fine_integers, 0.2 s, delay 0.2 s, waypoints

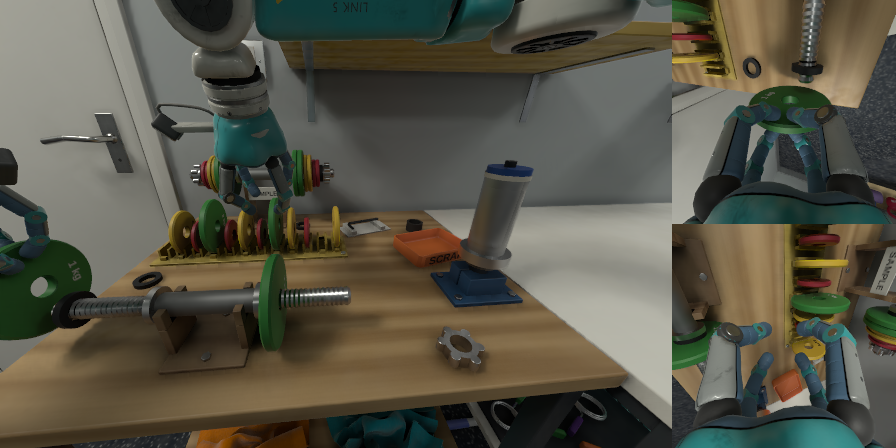R 502 0 153, 39 -7 -92, 52 -81 29, 41, tips 0 -27 123, 27 0 123, 0 28 123, -27 0 123. L 447 263 125, 34 -6 -94, -77 -58 -24, 14, tips 0 13 121, 14 0 121, 0 -14 121, -14 0 121. Base. Head -14 24. Camera 167 -22 253, 89 -22 -40, -25 -97 0
50208,-25,15348,27631,8771,5349,4107,0,-2681,12287,2748,0,12345,0,2767,12326,-2689,0,12285,44683,26335,12467,-26575,13757,-5052,1426,0,1340,12109,1410,0,12130,0,-1426,12136,-1418,0,12113,0,0,0,-2478,4151

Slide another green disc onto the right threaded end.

58319,-159,13900,27487,8810,5907,4132,0,-2661,12267,2728,0,12252,0,2755,12331,-2721,0,12294,42607,26342,11111,-26706,13680,-5055,23,0,-407,10953,-1186,100,10235,0,1163,10339,1164,100,10322,-32,-6,10,-2384,4191
